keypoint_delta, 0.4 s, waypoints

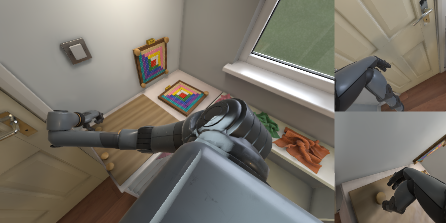R -390 576 375, 1 100 0, 23 0 97, 43, tips 16 17 123, 26 77 124, 6 77 125, -13 40 66. L -643 404 -154, 0 100 0, 77 0 -64, 96, tips 17 13 122, 29 -106 123, 6 -107 125, -18 -107 121. Base. Head -50 51. Camera 640, 0 78 63, 100 0 0

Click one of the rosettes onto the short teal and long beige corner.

R495510499498499503497500494t500500500i500500500m500500500r500501500 L500500501 B500500500 E501500
